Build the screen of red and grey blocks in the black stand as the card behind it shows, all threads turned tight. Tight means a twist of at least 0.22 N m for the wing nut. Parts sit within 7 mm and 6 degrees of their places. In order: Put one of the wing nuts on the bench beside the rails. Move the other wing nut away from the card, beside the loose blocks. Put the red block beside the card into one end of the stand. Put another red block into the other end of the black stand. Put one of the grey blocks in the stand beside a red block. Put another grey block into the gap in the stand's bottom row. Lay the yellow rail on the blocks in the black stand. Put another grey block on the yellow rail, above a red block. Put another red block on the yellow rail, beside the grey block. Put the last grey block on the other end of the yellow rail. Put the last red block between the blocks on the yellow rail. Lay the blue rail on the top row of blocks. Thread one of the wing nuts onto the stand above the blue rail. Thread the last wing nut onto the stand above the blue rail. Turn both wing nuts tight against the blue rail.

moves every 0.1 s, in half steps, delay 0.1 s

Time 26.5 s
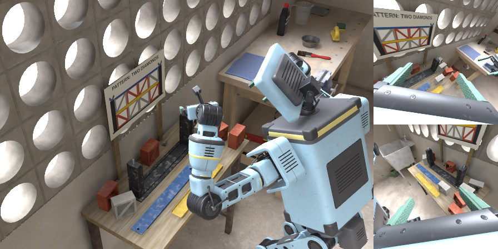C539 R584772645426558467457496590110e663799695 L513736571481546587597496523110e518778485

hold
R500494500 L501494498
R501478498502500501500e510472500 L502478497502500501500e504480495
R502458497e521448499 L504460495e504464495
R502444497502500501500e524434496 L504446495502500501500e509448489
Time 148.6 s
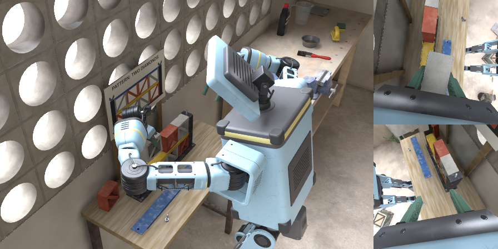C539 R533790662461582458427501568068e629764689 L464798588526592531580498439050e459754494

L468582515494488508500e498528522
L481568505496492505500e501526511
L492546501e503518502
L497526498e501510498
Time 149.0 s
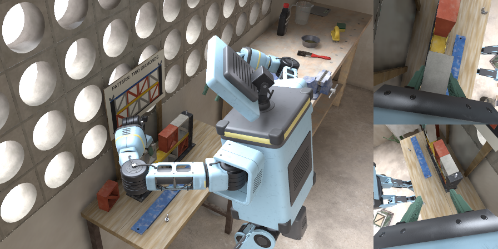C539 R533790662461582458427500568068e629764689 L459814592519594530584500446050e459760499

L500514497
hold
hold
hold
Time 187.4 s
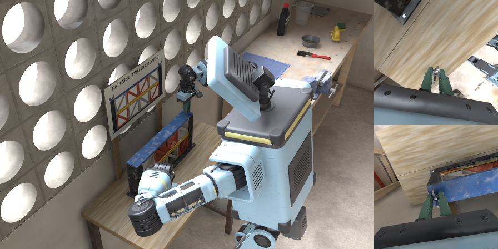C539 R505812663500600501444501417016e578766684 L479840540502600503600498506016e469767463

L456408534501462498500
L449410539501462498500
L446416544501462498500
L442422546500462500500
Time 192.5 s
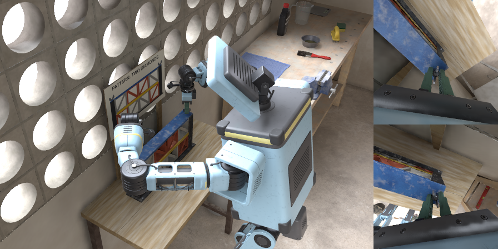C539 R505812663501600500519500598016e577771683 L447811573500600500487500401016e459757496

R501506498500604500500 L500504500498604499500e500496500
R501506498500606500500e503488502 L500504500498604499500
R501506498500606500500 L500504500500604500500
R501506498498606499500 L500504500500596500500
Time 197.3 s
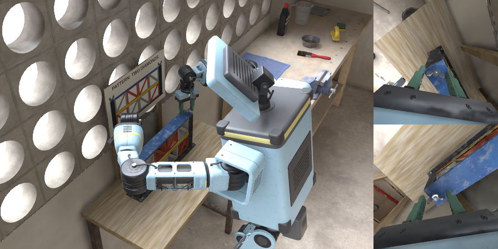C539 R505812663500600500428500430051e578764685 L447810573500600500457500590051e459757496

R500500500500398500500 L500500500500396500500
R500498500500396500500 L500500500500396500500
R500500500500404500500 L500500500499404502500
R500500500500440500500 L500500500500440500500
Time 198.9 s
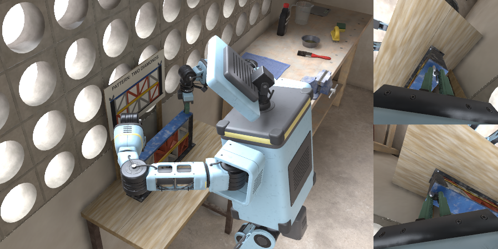C539 R505812663501600500512500401015e578764685 L447810573500600500402500520015e459757496

R500500500500600500500 L500500500500600500500
R500500500500602500500 L500500500500602500500
R501500498500604500500 L500500500498602499500
R501500498500604500500 L500500500498604499500
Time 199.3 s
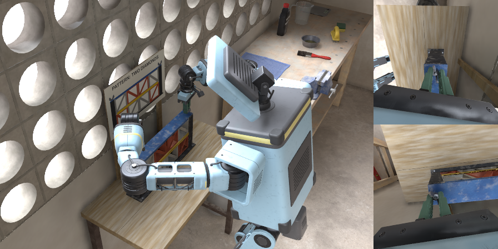C539 R505812663501600500440501420015e578765684 L447810573500600500443500582015e459757496

R501500498500604500500 L500500500501604498500
R501500498500604500500e500498500 L500500500501604498500e500494500
R500500500500604500500 L500500500500604500500
R500500500500604500500 L500500500500604500500
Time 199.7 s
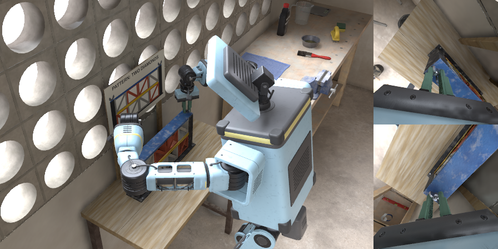C539 R505812663501600501403501476015e578765684 L447810573500600500508500600015e459757496

R500500500500604500500 L500500500500604500500
R500500500499604502500 L500500500500604500500
R498500499499604502500 L500500500500604500500
R500500500500604500500 L500500500500604500500
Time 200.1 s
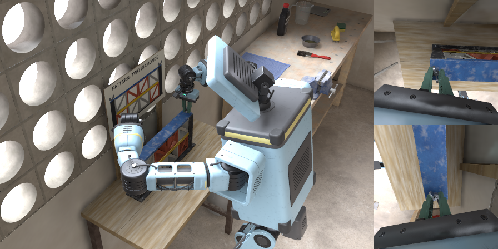C539 R505812663501600500419501559015e578767684 L447810573500600500581500558015e459757496

R500500500500604500500 L500500500500604497500
R500500500500604500500 L500500500500604497500e499494502
R500500500500604500500 L500500500500604500500
R500500500500604500500 L500500500500604500500
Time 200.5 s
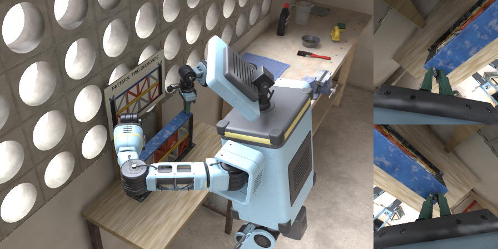C539 R505812663501600500484500599015e578768684 L447811573500600500599500485015e459757496

R500500500500604500500e500500497 L500500500500604500500
R500500500500604500500 L502500501501602498500
R500500500500604500500 L502500501500602497500
R500500500500604500500 L502500501498604499500
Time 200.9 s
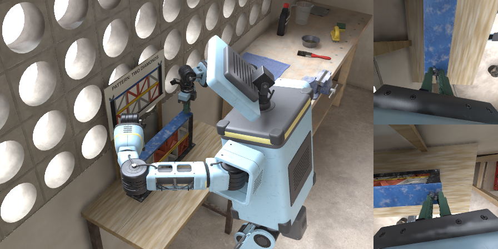C539 R505812663501600500558499582015e578769684 L447811573500600501561501420015e459757496

R500500500500604500500 L500500500500604500500
R500500500500604500500 L500500500500604500500
R500500500500604500500 L500500500498604499500
R500500500500606500500 L500500500498604499500
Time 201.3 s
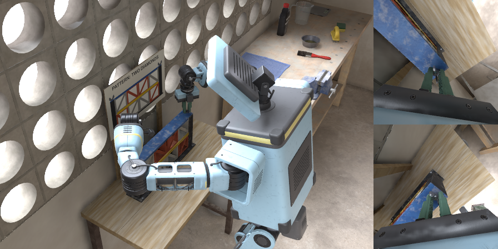C539 R505812663501600500598499518015e577771683 L447811573500600500487500401015e459757496

R500500500500606500500 L500500500500604500500e500494500
R500500500500604500500 L500500500500604500500
R500500500500604500500 L500500500498604499500
R500500500500596500500 L500500500498596499500
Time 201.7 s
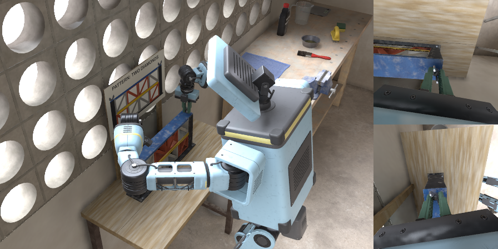C539 R505812663501600500583500444015e577773683 L447811573500600500422500438015e459757497

R500500500500560500500 L500500500500560500500
R500500500500522500500 L500500500500522500500
hold
hold
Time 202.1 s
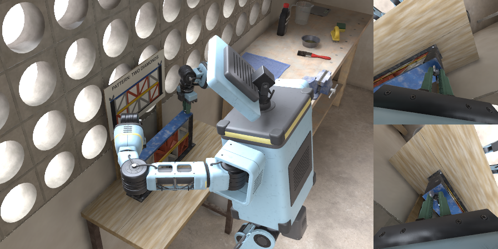C539 R505812663501600500557500418015e577774682 L447811573500600500405500470015e459757497

R500500500500500500536 L500500500500500500536
hold
hold
hold
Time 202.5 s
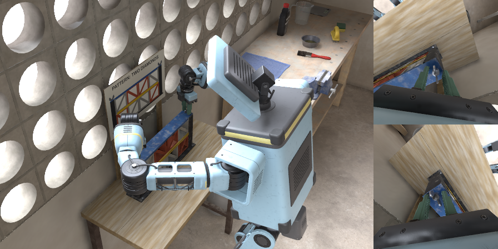C539 R505812663501600500557500418045e577774682 L447811573500600500405500470048e459757497

hold
hold
R500500500500492500500 L500500500500494500500
R500500500500458500500 L500500500500458500500
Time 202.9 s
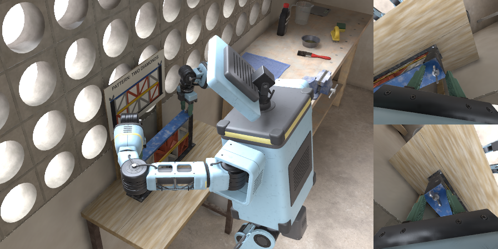C539 R505812663501600500559500419051e577774682 L447811573500600500405500469051e459757497

R500500500500420500500e501486506 L500500500500418500500
R500500500500400500500 L500500500500400500500e498496499
R500500500500396500500 L500500500500396500500
R500498500500396500500 L500498500502396501500
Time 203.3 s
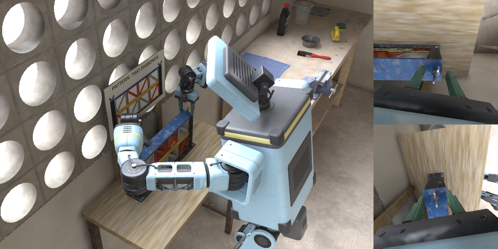C539 R505812663501600500596499473051e577771683 L447811573500600500446500416051e459757497

R502500501500398500500 L501500498500396500500
R500500500500398500500 L500500500500398500500
R500500500500396500500 L500500500499398502500
R500500500500396500500 L500500500499396502500e500494500
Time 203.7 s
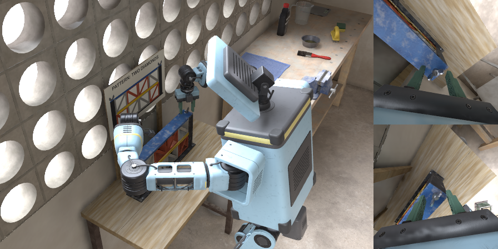C539 R505812663501600500588499548051e577770684 L447811573500600500520500402051e459757496

R500500500500396500500 L500500500502396501500
R500500500500396500500 L500500500502396501500
R500500500500396500500 L500502500500396500500
R500500500500398500500 L500500500500396500500
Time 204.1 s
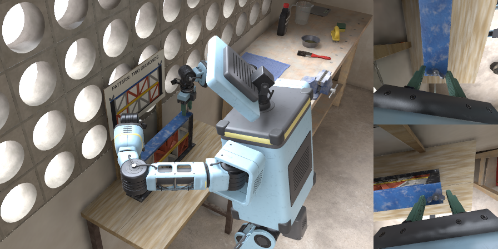C539 R505812663501600500529499596051e577769684 L447811573500600500583500444051e459757496

R500500500500398500500 L500500500500398500500
R500500500500396500500 L500500500500398500500e500494500
R500500500500396500500 L500500500499396502500
R500500500500396500500 L500498500499396502500
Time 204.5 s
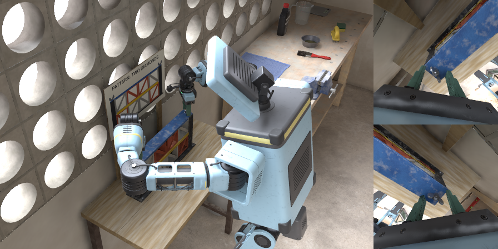C539 R505812663501600501454500589051e578768684 L447811573500600500598500518051e459756496

R500500500500396500500 L500500500500396500500
R500500500500396500500 L500500500502396501500
R500500500500398500500 L500500500502396501500
R500500500498398499500 L500500500500398500500
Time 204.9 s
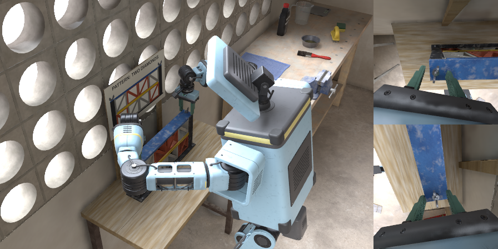C539 R505812663501600501405500532051e578767684 L447811573500600501558500581051e459757496

R500500500498396499500e500488500 L500500500500398500500e500494503
R500500500500396500500 L500500500499396502500
R500500500500396500500 L500498500499396502500
R500502500500396500500 L500502500500396500500
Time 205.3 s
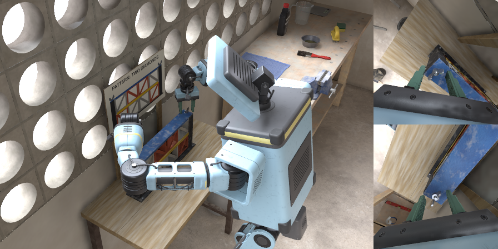C539 R505812663501600500410501456051e578765684 L447810573500600500485500599051e459757496

R500500500500398500500 L499500502500398500500
R500498500500398500500 L500500500500398500500
R500500500500396500500 L500500500500396500500e500496500
R500500500500396500500 L500500500500396500500
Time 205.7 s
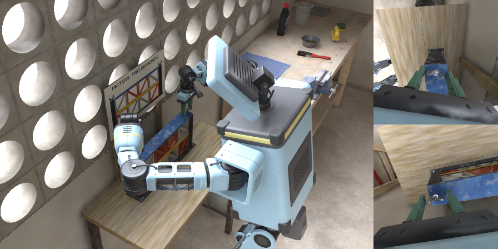C539 R505812663501600500457501410051e578765684 L447811573500600500427500568051e459757497

R500500500500404500500 L500500500499404502500
R500500500500440500500 L501500498500440500500
R500500500500478500500 L500500500500478500500
hold
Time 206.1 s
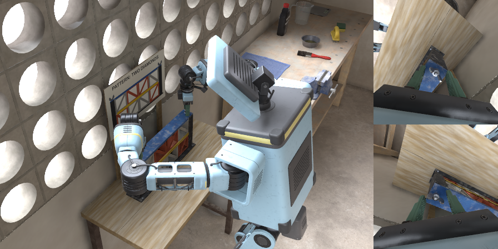C539 R505812663501600500512500401051e578764685 L447811573500600500402500518051e459757496

hold
R500500500500500500460 L500500500500500500460
R500500500500500500460 L500500500500500500460
R500500500500500500460 L500500500500500500460
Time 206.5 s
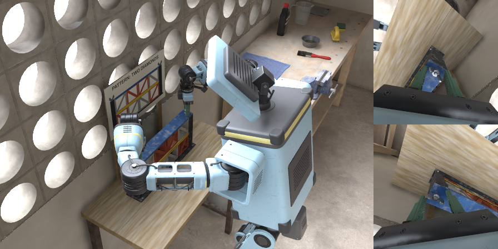C539 R505812663501600500512500401035e578764685 L447811573500600500402500518028e459757497

R500500500500500500465 L500500500500500500472
hold
hold
R498500499500508500500 L500500500500508500500
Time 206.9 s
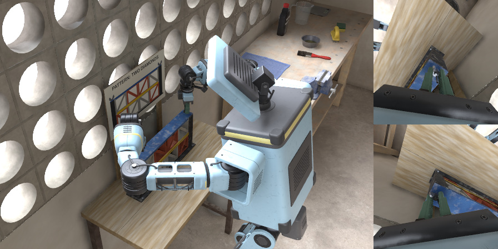C539 R505812663501600500512500401015e578764685 L447811573500600500402500518015e459757497

R498500499500544500500 L500500500500544500500
R498500499500582500500 L500500500500582500500
R498500499500600500500 L500500500501600498500
R500500500500604500500 L500500500501602498500e498494499
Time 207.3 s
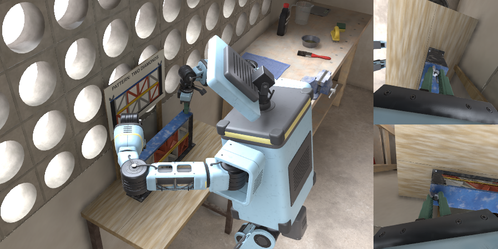C539 R505812663501600500472501404015e578764684 L447811573500600500417500556015e459757497

R500500500500604500500e500498500 L500500500500604500500
R500500500500604500500 L500500500500604500500
R500500500500604500500 L500500500500604500500
R500500500500604500500 L500500500500604500500
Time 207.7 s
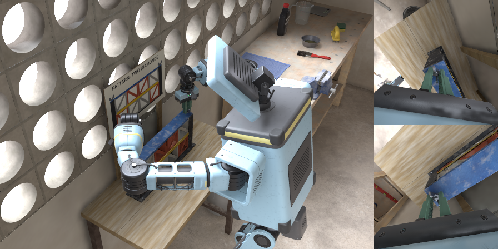C539 R505812663501600500408501460015e578765684 L447811573500600500489500599015e459756496

R500500500500602500500 L500500500500604500500
R500500500500602500500 L500500500500604500500
R500500500500604500500 L500500500498604499500
R500500500500604500500 L500500500498602499500
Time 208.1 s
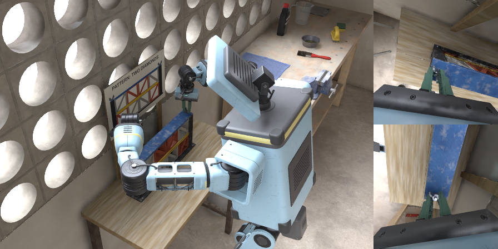C539 R505812663501600500403501526015e578766684 L447811573500600500554500584015e459757496

R500500500500604500500 L500500500501602498500
R500500500500604500500 L500500500501604498500
R500500500500604500500 L500500500500604500500e500494500
R500500500500604500500 L500500500500604500500
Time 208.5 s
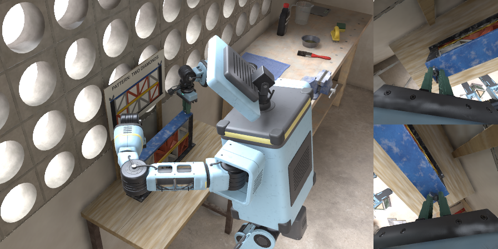C539 R505812663501600500458500591015e578768684 L447811573500600500599500514015e459757496

R500500500500604500500 L500500500500604500500
R500500500500604500500 L500500500498604499500
R500500500500604500500e500500500 L500500500498604499500
R500500500500604500500 L500500500501604498500
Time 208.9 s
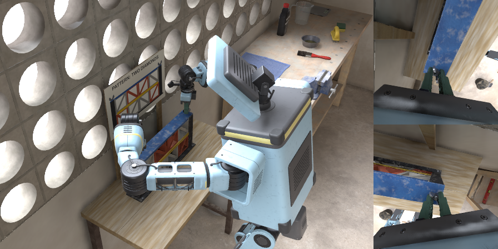C539 R505812663501600500533500594015e578769684 L447811573500600500580500441015e459757496

R500500500500602500500 L500500500501604498500
R500500500500602500500 L500500500500602500500
R500500500500604500500 L500500500500604500500
R500500500500604500500 L500500500498604499500e499492502
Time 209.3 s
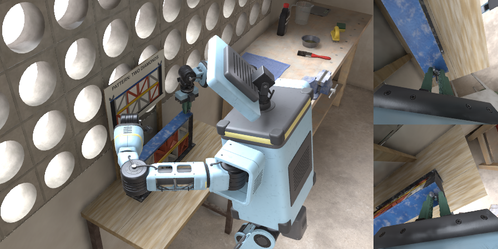C539 R505812663501600500589499545015e578770683 L447811573500600501516501401015e459758496

R500500500500604500500 L500500500498604499500
R500500500500604500500 L500500500500604500500
R500500500500604500500 L500500500500604500500
R500500500500604500500 L500500500500604500500
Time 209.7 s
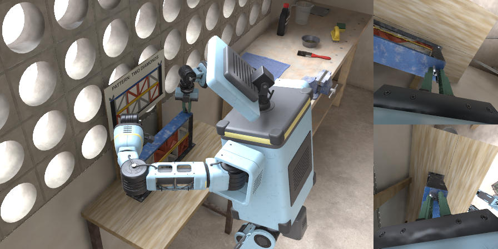C539 R505812663501600500595499469015e577772683 L447811573500600501442500418015e459757496

R500500500500604500500 L500500500498604499500
R500500500500596500500e498502499 L500500500498596499500
R500500500500560500500 L500500500500560500500
R500500500500522500500 L500500500500522500500
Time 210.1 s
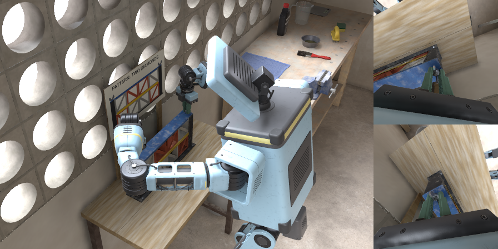C539 R505813663501600500558500419015e577773683 L447811573500600500405500469015e459757496

hold
hold
R500500500500500500536 L500500500500500500536
hold
hold
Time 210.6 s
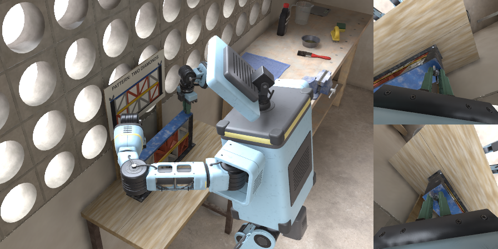C539 R505813663501600500557500418026e577773683 L447811573500600500404500471025e459757496

hold
hold
hold
R500500500500492500500 L500500500500492500500
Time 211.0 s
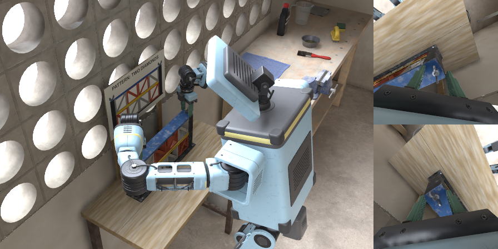C539 R505813663501600500557500418051e577773683 L447811573500600500404500470051e459757496

R500500500500458500500 L500500500500456500500
R500500500500420500500 L500500500500418500500e500494500
R500500500500400500500 L500500500500400500500
R500500500500396500500 L500498500500398500500
